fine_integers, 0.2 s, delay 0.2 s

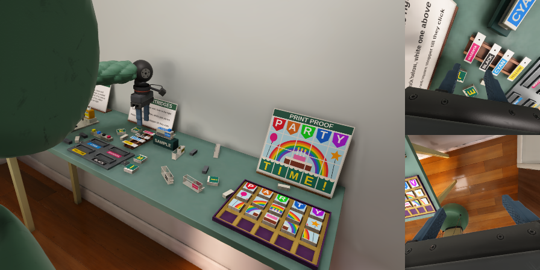R 697 -507 294, 0 0 -100, 0 -100 0, 110. L 828 526 74, -1 -1 -100, -97 -25 1, 47. Base. Camera 56 -213 511, 79 45 -42, 52 -85 7
69721,-50662,29393,-31393,5,29,11000,82827,52615,7358,24752,-19196,6,4733,0,0,0

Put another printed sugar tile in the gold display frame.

69720,-50627,29412,-31383,4,31,11000,84200,58032,5154,23284,-20995,4,4733,1,4,-1
